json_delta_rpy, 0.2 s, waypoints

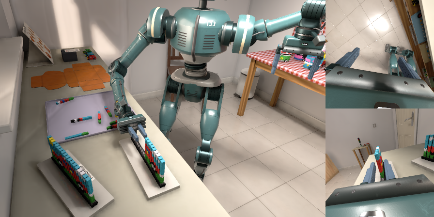R 583 -94 109, 70 71 1, 71 -70 0, 24. L 348 391 361, 0 0 -100, 0 -100 0, 110. Base. Camera 1187 164 628, -82 -24 -51, -31 95 4

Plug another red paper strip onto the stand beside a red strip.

{"right": {"position": {"x": -27.3, "y": -52.9, "z": 4.3}, "rotation": {"roll": -0.8, "pitch": 7.7, "yaw": 0.9}}, "left": {"position": {"x": 0.0, "y": -0.1, "z": 0.1}}, "base": {"forward": -0.1, "left": 0.1, "turn_left": 0.0}}
